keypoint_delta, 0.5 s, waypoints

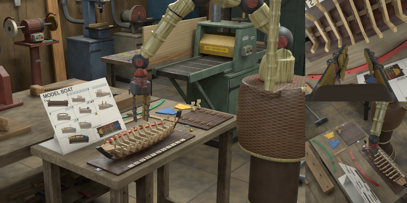R -62 715 2074, -1 100 -2, -87 -2 -50, 41. Camera 828, 0 29 96, 100 0 0

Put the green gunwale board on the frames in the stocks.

R512516698508499471492500532
